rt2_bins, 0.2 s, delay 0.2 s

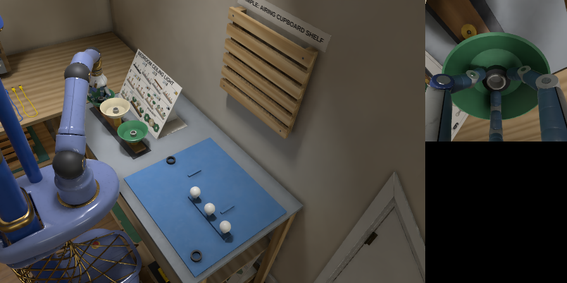R 365 509 101, 1 0 -100, -48 87 0, 37, tips 0 -26 145, 23 13 146, -23 13 146. Base. Camera -50 -908 1200, 46 54 -70, 81 -58 8

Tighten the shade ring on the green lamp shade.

0 128 128 128 129 127 38 215 128 127 128 129 128 129 128 128 128 128 128 128
